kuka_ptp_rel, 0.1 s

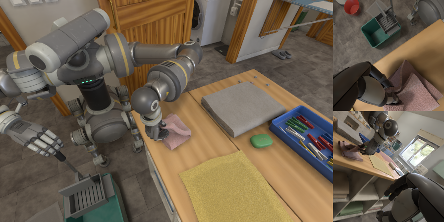R joints 145 77 -83 142 -98 47 -151, 599 -131 123, 25 25 -94, 66 66 35, 30, tips 13 18 104, 17 61 106, 3 60 105, -11 61 103, -23 63 92. L joints -29 137 83 105 100 -102 -21, 654 213 70, -12 74 -67, -10 66 75, 2, tips 13 -27 106, 17 -43 106, 2 -41 106, -11 -38 102, -23 -40 92. Torso joints 66. Camera 982 64 563, -60 30 -74, 44 90 0

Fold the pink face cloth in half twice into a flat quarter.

R: PTP_REL {A1 0.05, A2 0.02, A3 0.04, A4 0.07, A5 0.01, A6 0.05, A7 0.06}
R: GRIP(29.5)
L: PTP_REL {A1 -0.44, A2 1.19, A3 -0.99, A4 -0.32, A5 -0.68, A6 -0.07, A7 0.61}
L: GRIP(0.4)
